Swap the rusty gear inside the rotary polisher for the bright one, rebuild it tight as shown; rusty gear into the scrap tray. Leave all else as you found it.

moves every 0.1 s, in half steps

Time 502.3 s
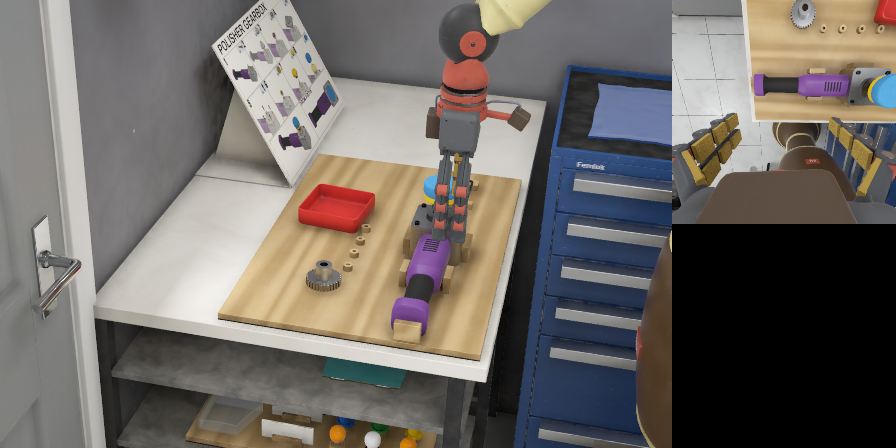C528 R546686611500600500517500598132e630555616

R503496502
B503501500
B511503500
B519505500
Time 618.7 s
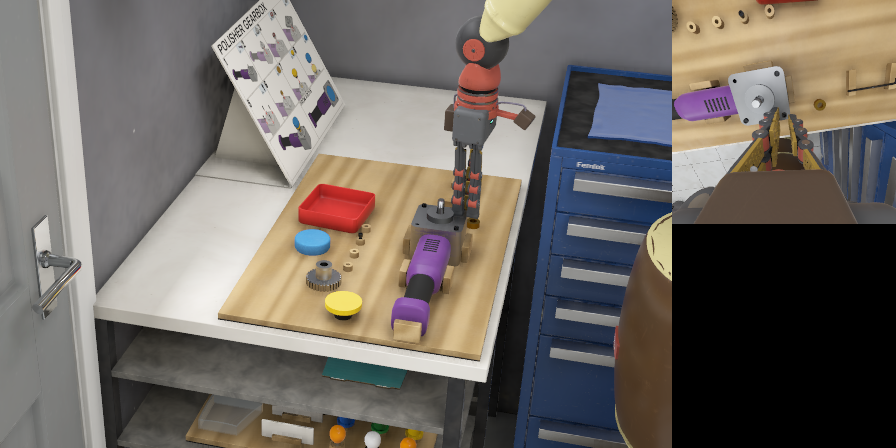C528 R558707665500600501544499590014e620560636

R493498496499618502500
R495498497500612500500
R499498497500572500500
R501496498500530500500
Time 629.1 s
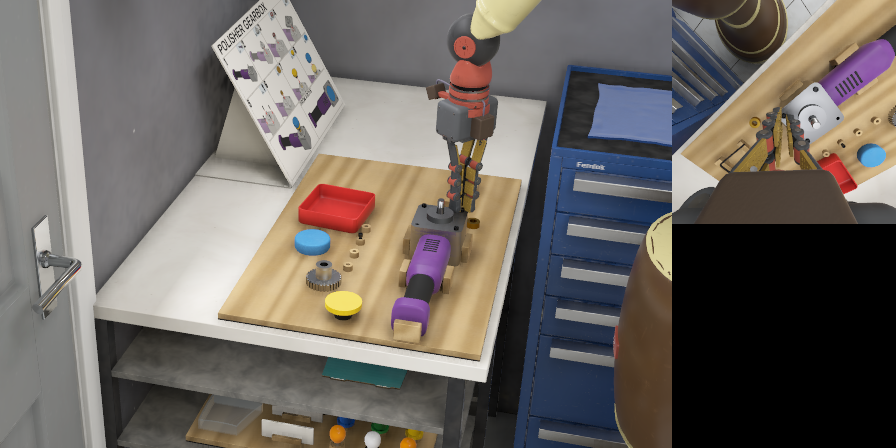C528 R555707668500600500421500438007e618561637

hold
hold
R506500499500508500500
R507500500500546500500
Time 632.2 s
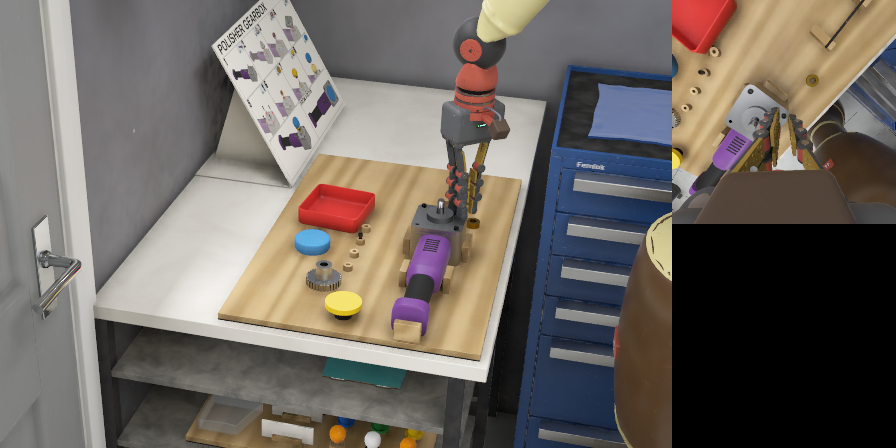C528 R557707664500600500589500546010e620560636

hold
hold
hold
hold
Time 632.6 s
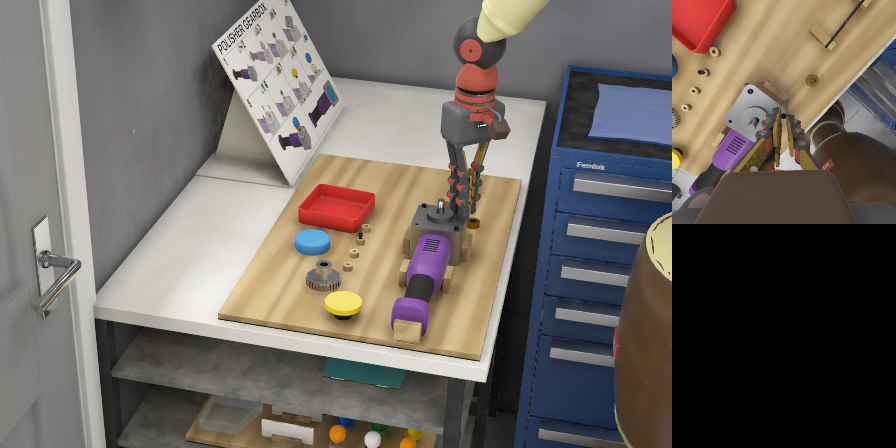C528 R557707664500600500589500546007e620560636

hold
R502496501500476500500
R503496502500434500500
R504496505500400500500
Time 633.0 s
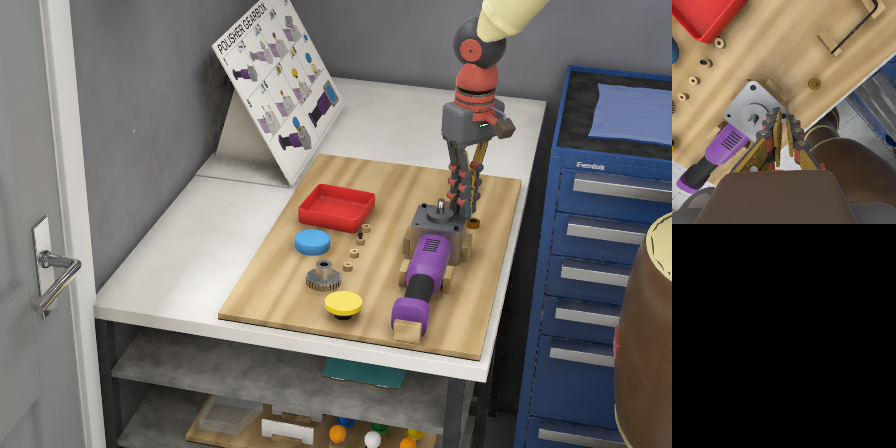C528 R557707665500600500578500562006e620560636

R504496505500388500500
R503496507500386500500
R501498506500386500500
R501498506502384501500
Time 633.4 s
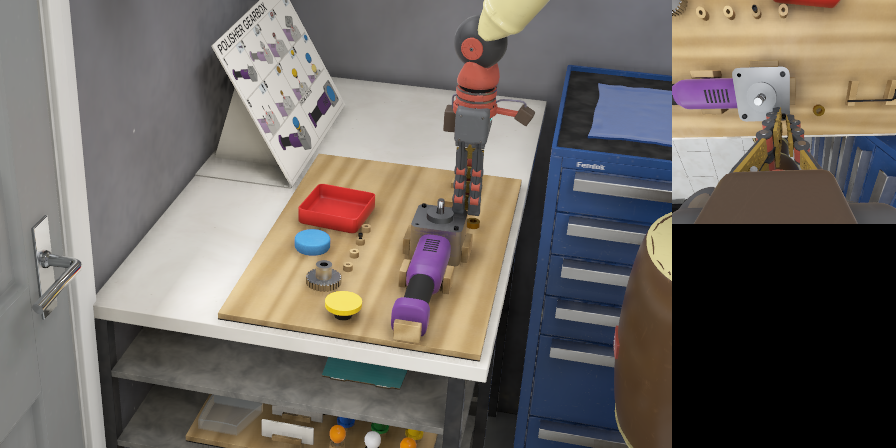C528 R558707666501600500511500599006e620560636

R498498506501384503500
R497498505499386502500
R497498505500386500500
R496498502502386501500
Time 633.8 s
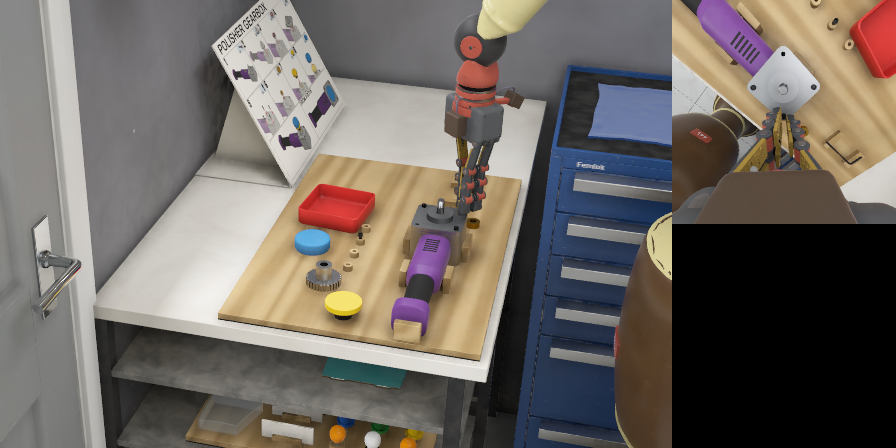C528 R557707667500600500436501577006e619561637

R494498501502386501500
R494498501500386500500
R494498498500386500500
R495498497499386502500
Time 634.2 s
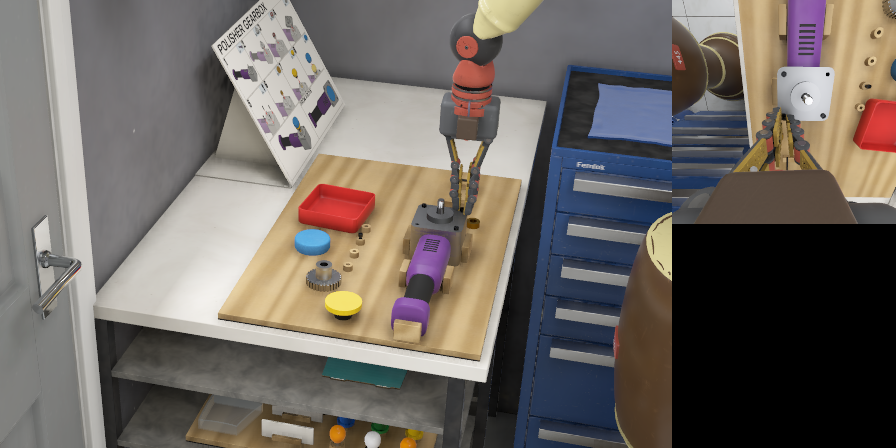C528 R556707668501600500400501508006e619561637

R495498497499384502500
R496498495499384502500
R497498493499386502500
R499496494500410500500
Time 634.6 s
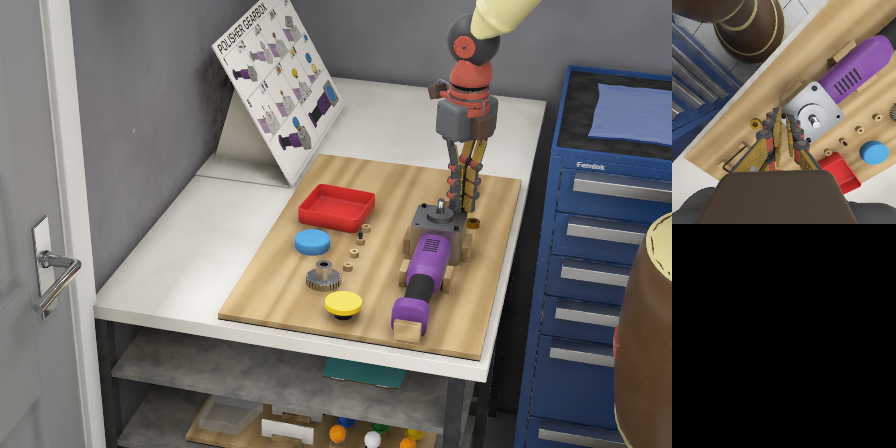C528 R555707667500600500425500434006e618561637

R500496496500452500500
R501494498
R503492499
R503492499
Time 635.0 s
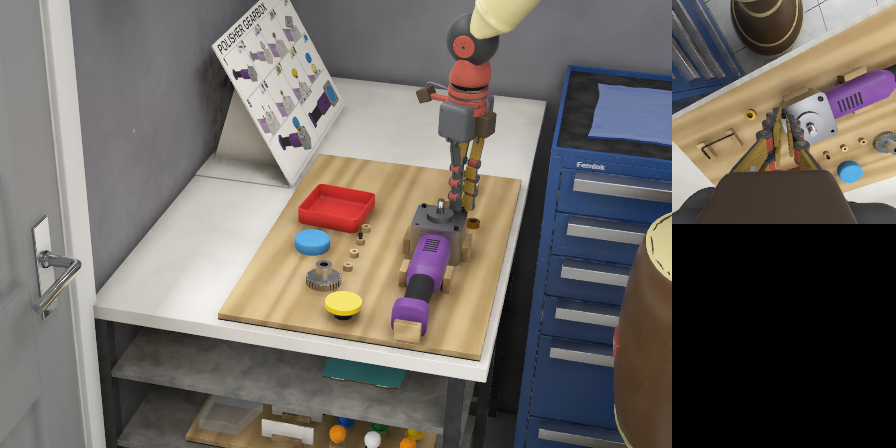C528 R554707667500600500441500420006e618561637

hold
hold
R502492501
R500486500
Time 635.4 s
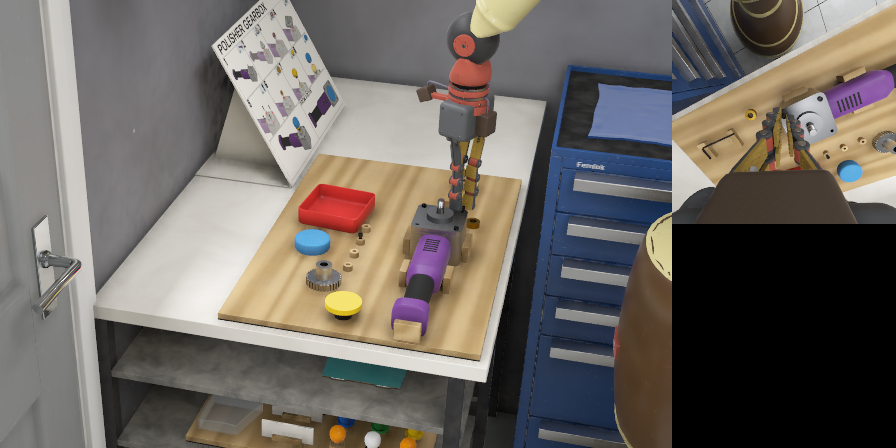C528 R554706667500600500440500420006e619561637

R500476500500504500500
R497468501500512500500
R489466502500526500500
R480470506500542500500
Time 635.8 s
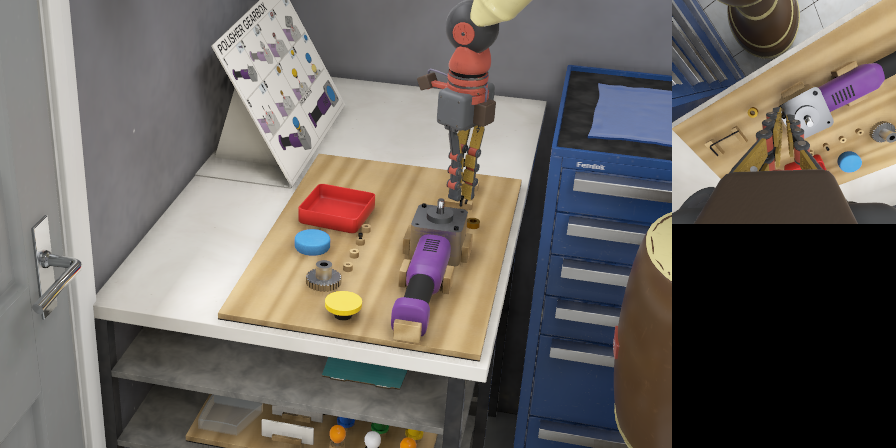C528 R553701667500600500434500425006e621559636

R470480507500564500500
R460490510500582500500
R455498512500594500500
R449502513500600500500
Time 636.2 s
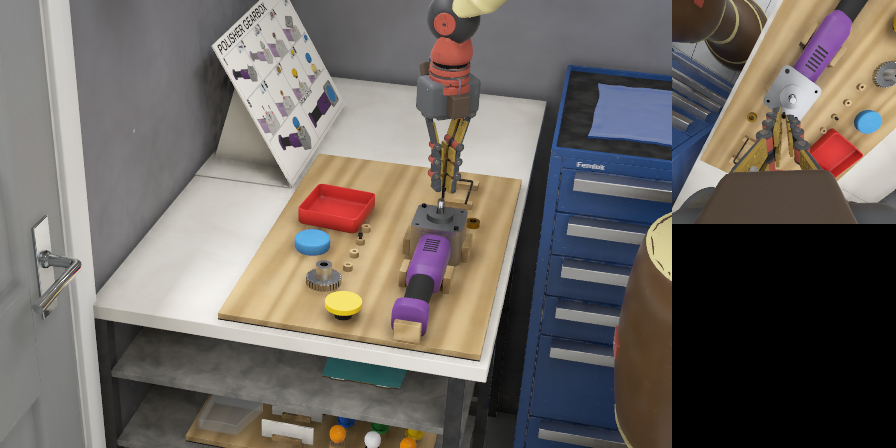C528 R545699669501600500405501469006e616561637

R449506513501604503500
R452512512501606503500
R452514512501606503500
R449516513500606500500
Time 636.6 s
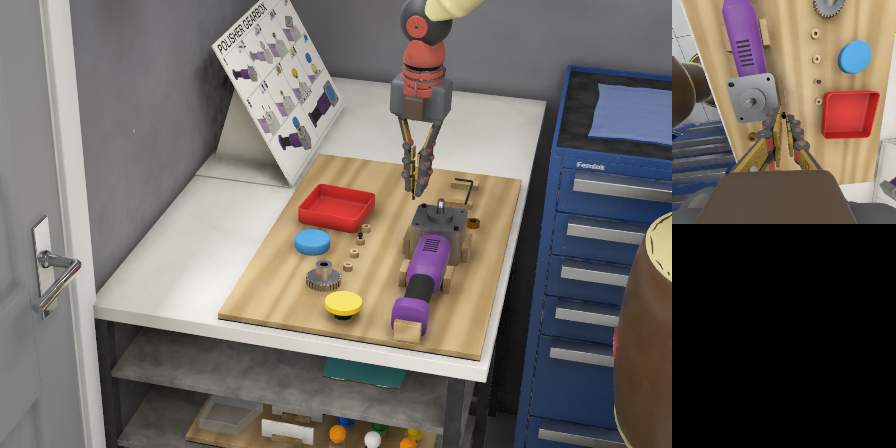C528 R535701672500600500409500541006e608565640

R449522513500604500500
R450530511502602501500
R456536510502596501500
R463538510501584503500
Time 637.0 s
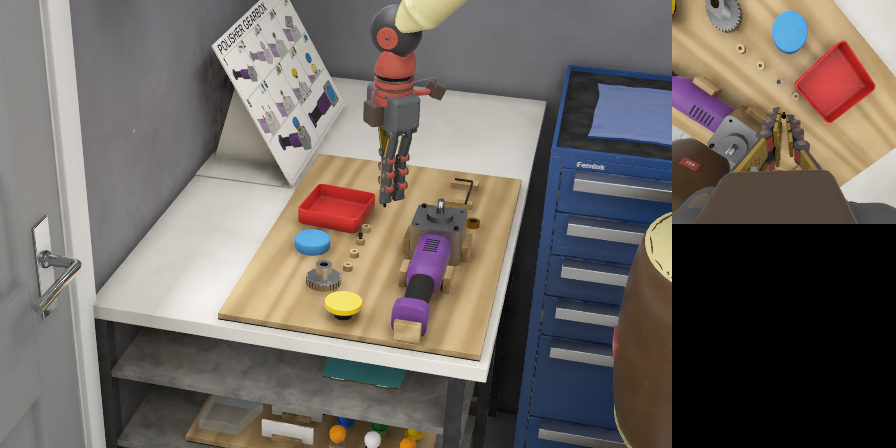C528 R524708674501600500458500591006e599572643

R474538507501564503500
R483534504501544503500
R492522502500524500500
R497512501
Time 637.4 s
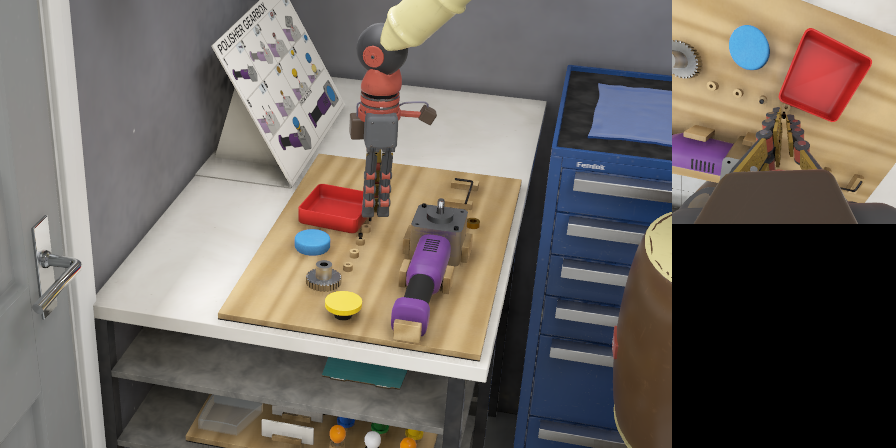C528 R520715675500600500491500600006e593577645

hold
hold
hold
hold
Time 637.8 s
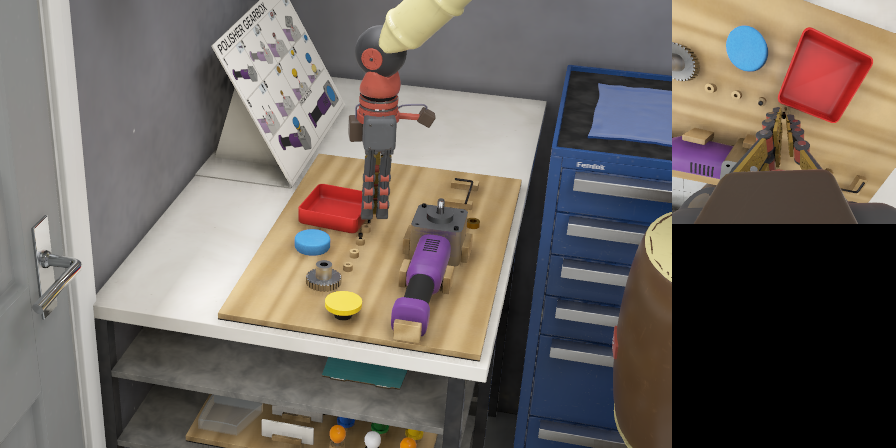C528 R520716676500600500491500600006e593578645

hold
R502504501500502500500
R501508503
R498508503
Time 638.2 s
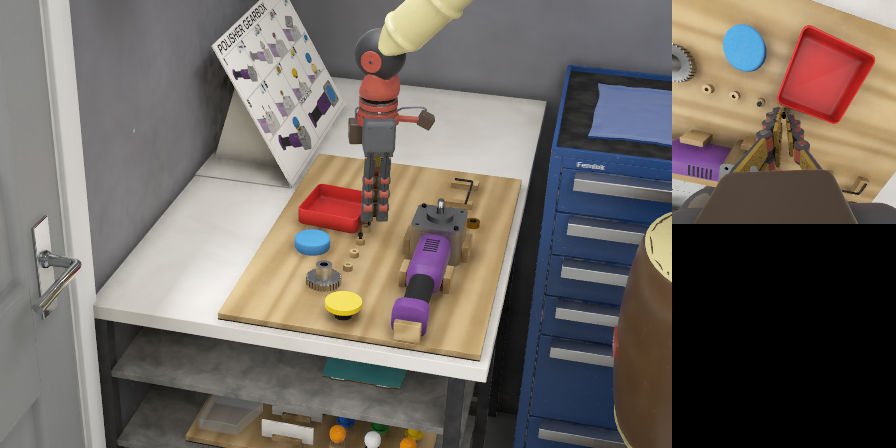C528 R519717676501600500492500600006e592578646

R493500503
hold
hold
hold
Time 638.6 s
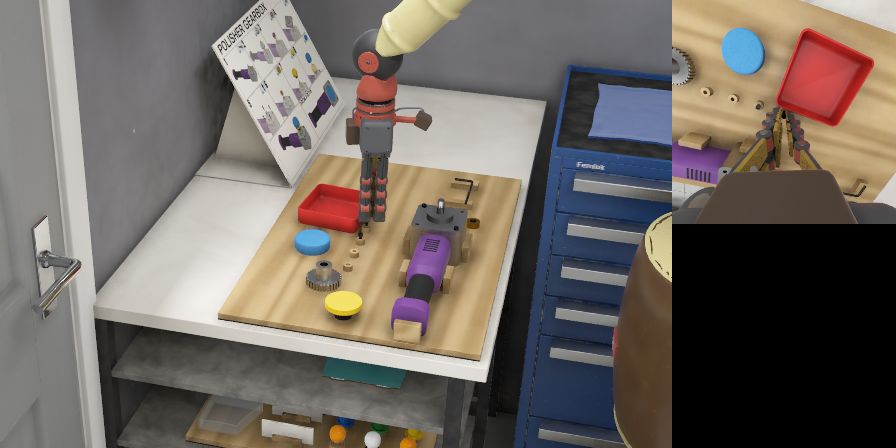C528 R518717676500600500492500600006e591579646

hold
hold
R500502500
R500506500
R502506501
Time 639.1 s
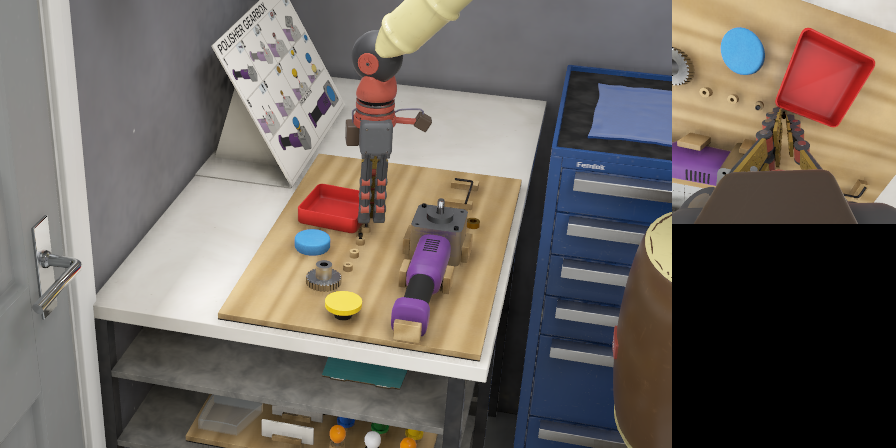C528 R518718676501600500492500600006e591580646

hold
R503498499
hold
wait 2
R503504499
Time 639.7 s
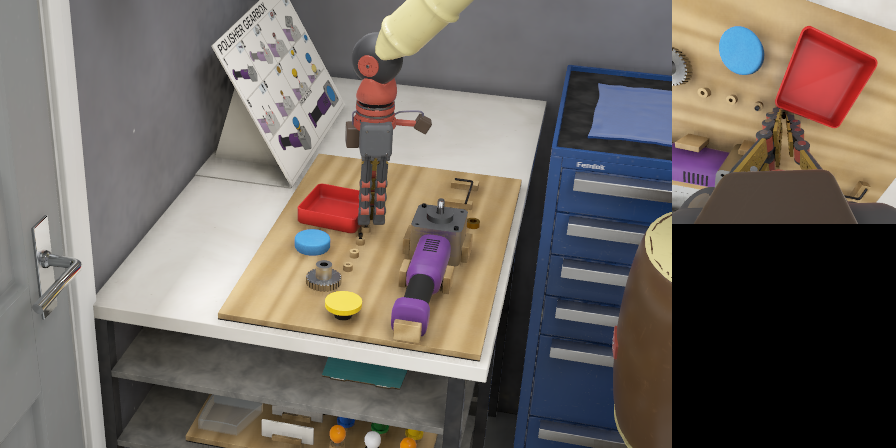C528 R518719676500600500492500600006e590580646

R503508499
R503508499
hold
hold
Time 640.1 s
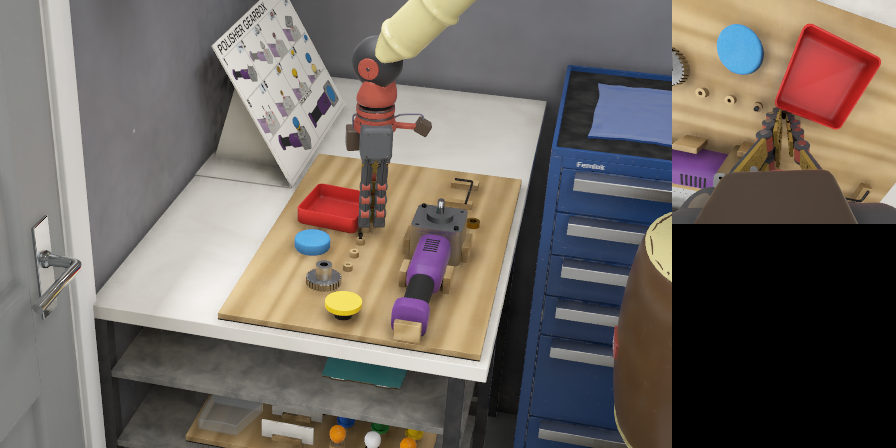C528 R518720676500600500492500600006e590581647

R500500500500500500510
R500500500500500500508e489500502
Re489500502
hold
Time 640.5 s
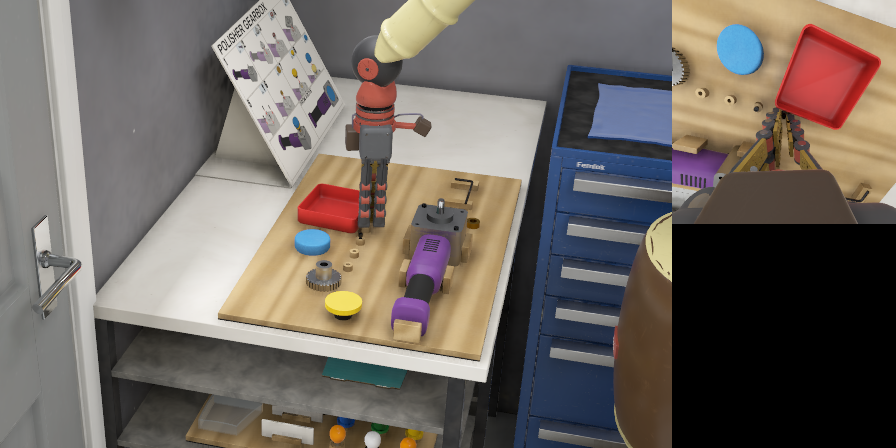C528 R518720676501600500492500600006e589580647

hold
hold
hold
hold
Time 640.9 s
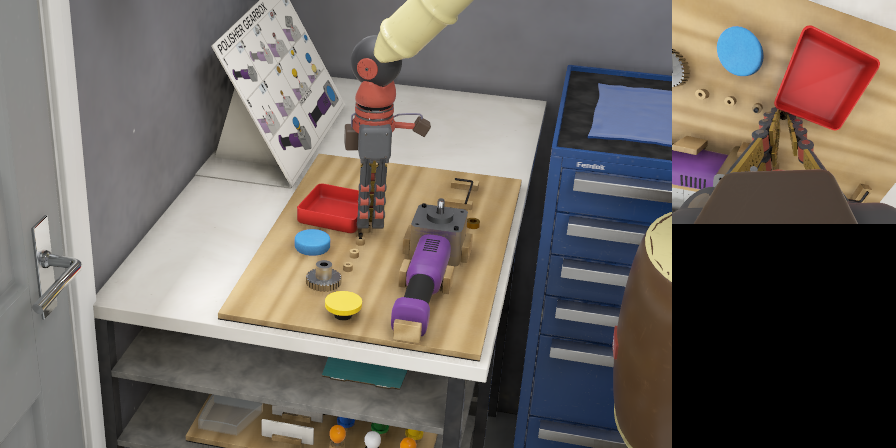C528 R518720676500600500492500600014e589580647

R506498499500504500500
R508490498500512500500
R512480496500526500500
R518468495500546500500
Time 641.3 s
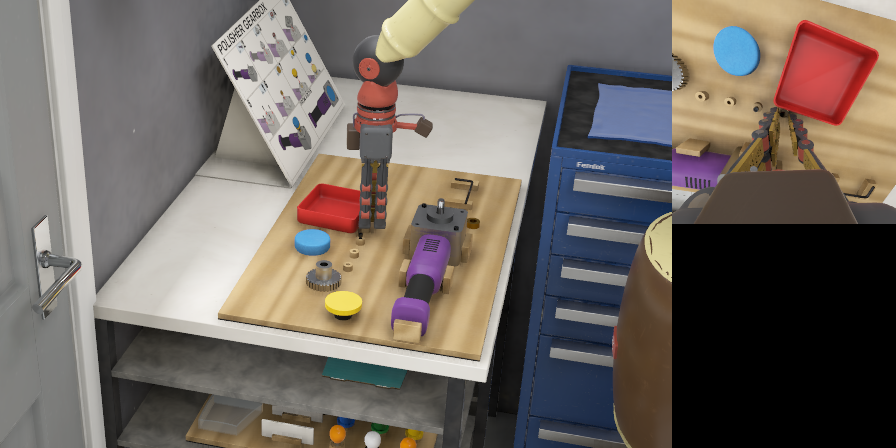C528 R519719676501600500501500600014e590579647

R522460495502566501500
R528458494500584500500
R531458492500594500500
R531458492500600500500
